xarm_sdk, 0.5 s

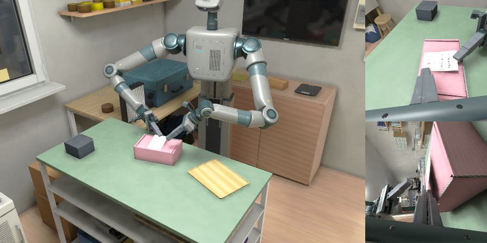R 499 -171 99, 68 71 -15, -21 -1 -98, 0. L 586 -83 147, 17 -72 -67, -97 -22 0, 0. Base. Camera 1900 463 1000, -83 -30 -47, -33 94 -2
right.set_servo_cartesian([498.9, -171.1, 98.7, -98.7, 8.3, -45.1])
right.set_gripper_position(2)
left.set_servo_cartesian([586.2, -83.3, 147.4, 179.9, -47.8, -77.0])
left.set_gripper_position(0)
base.move(0.0, 0.0, 0.0)

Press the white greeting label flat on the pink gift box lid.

right.set_servo_cartesian([499.2, -173.1, 98.5, -98.7, 8.4, -45.0])
right.set_gripper_position(0)
left.set_servo_cartesian([592.1, -152.7, 107.6, 180.2, -48.2, -78.0])
base.move(0.0, -0.1, 0.0)
